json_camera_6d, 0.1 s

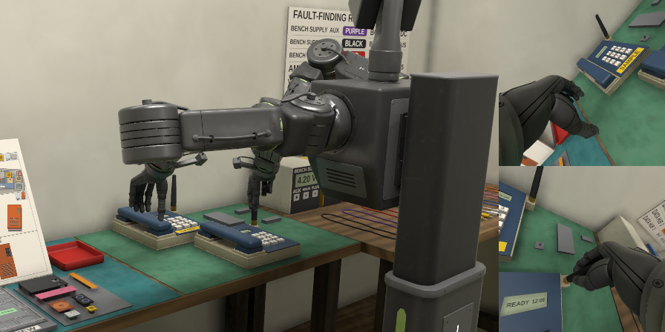R 14 101 1674, -6 97 22, -14 -23 96, 5, tips 13 31 104, 21 47 105, 6 50 106, -8 35 48, -18 35 43. L -212 100 1450, -5 98 21, 56 20 -80, 60, tips 12 -3 105, 17 -75 105, 4 -76 106, -11 -76 102, -22 -76 91. Base. Camera 526, 5 -98 -21
{"right": {"position": [0.014, 0.101, 1.674], "rotation": [-0.988, -0.025, -0.152, -0.143, -0.227, 0.963], "gripper": 0.005, "thumb": [0.013, 0.031, 0.104], "index": [0.021, 0.047, 0.105], "middle": [0.006, 0.050, 0.106], "ring": [-0.008, 0.035, 0.048], "little": [-0.018, 0.035, 0.043]}, "left": {"position": [-0.212, 0.100, 1.450], "rotation": [0.827, -0.077, 0.556, 0.559, 0.199, -0.805], "gripper": 0.060, "thumb": [0.012, -0.003, 0.105], "index": [0.017, -0.075, 0.105], "middle": [0.004, -0.076, 0.106], "ring": [-0.011, -0.076, 0.102], "little": [-0.022, -0.076, 0.091]}, "base": [0.000, 0.000, 0.000]}

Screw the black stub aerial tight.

{"right": {"position": [0.014, 0.099, 1.675], "rotation": [-0.924, -0.132, 0.359, 0.379, -0.198, 0.904], "gripper": 0.000, "thumb": [0.016, 0.039, 0.102], "index": [0.019, 0.042, 0.104], "middle": [0.005, 0.042, 0.103], "ring": [-0.008, 0.036, 0.048], "little": [-0.018, 0.035, 0.043]}, "left": {"position": [-0.211, 0.099, 1.451], "rotation": [0.827, -0.076, 0.556, 0.559, 0.199, -0.805], "gripper": 0.061, "thumb": [0.013, -0.003, 0.105], "index": [0.017, -0.075, 0.105], "middle": [0.004, -0.076, 0.106], "ring": [-0.011, -0.076, 0.102], "little": [-0.023, -0.077, 0.091]}, "base": [0.000, 0.000, 0.000]}
